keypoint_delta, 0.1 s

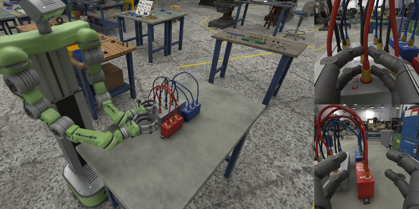R -36 659 736, 81 -2 59, 59 -3 -81, 65, tips 18 -40 147, 18 41 146, -18 41 146, -18 -40 147. L -27 732 967, 76 5 65, 65 4 -76, 2, tips 19 7 147, 18 -11 147, -18 -13 146, -18 13 145. Base. Camera 852, 0 60 80, 100 1 0

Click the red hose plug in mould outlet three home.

R500500500497500503502500496t500499500i500501500m500500500r500500500 L500500499497500504503500497t500455460i500556441m500554447r500447447 B500500500
